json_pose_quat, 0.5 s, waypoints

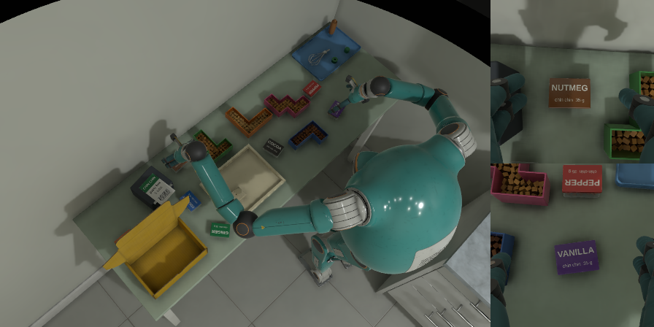R 463 -141 110, 45 17 -88, 35 -94 0, 126, tips 0 -75 146, 12 74 147, -12 74 147. L 579 553 111, 50 11 -86, 22 -98 0, 98, tips 0 59 146, 12 -57 147, -12 -57 147. Base. Camera -152 787 1714, 32 -25 -91, -52 -85 5
{"right": {"position": [0.463, -0.141, 0.110], "rotation": [0.045, -0.954, -0.170, -0.241], "gripper": 0.126, "thumb": [0.000, -0.075, 0.146], "index": [0.012, 0.074, 0.147], "middle": [-0.012, 0.074, 0.147]}, "left": {"position": [0.579, 0.553, 0.111], "rotation": [0.028, -0.958, -0.107, -0.265], "gripper": 0.098, "thumb": [0.000, 0.059, 0.146], "index": [0.012, -0.057, 0.147], "middle": [-0.012, -0.057, 0.147]}, "base": [0.000, 0.000, 0.000]}

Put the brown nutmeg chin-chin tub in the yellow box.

{"left": {"position": [0.581, 0.555, 0.088], "rotation": [0.029, -0.958, -0.111, -0.264], "gripper": 0.094, "thumb": [0.000, 0.058, 0.146], "index": [0.012, -0.054, 0.147], "middle": [-0.012, -0.054, 0.147]}}
